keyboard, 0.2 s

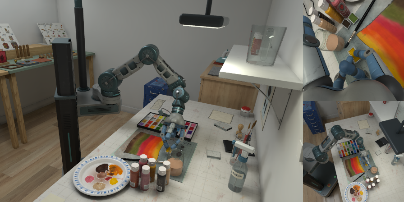R 125 577 862, -20 76 -62, 23 65 73, 84, tips 0 -126 136, 13 0 159, 0 -23 98, -14 0 159. Base. Camera 629, 2 38 93, 100 -6 0

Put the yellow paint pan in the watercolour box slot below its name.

> d1 r7 w39 e1 l1
